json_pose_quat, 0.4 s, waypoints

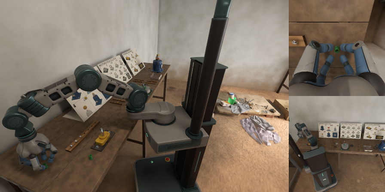R 682 160 43, -1 0 -100, 96 27 0, 33, tips 0 -26 157, 26 0 158, 0 26 158, -26 0 158. Base. Camera 288 644 617, -15 -86 -49, -98 18 -1
{"arm": {"position": [0.682, 0.160, 0.043], "rotation": [0.003, -0.604, -0.797, 0.001], "gripper": 0.033, "thumb": [0.000, -0.026, 0.157], "index": [0.026, 0.000, 0.158], "middle": [0.000, 0.026, 0.158], "ring": [-0.026, 0.000, 0.158]}, "base": [0.000, 0.000, 0.000]}

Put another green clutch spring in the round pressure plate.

{"arm": {"position": [0.683, 0.160, 0.029], "rotation": [0.002, -0.604, -0.797, 0.000], "gripper": 0.034, "thumb": [0.000, -0.026, 0.158], "index": [0.027, 0.000, 0.157], "middle": [0.000, 0.027, 0.157]}}
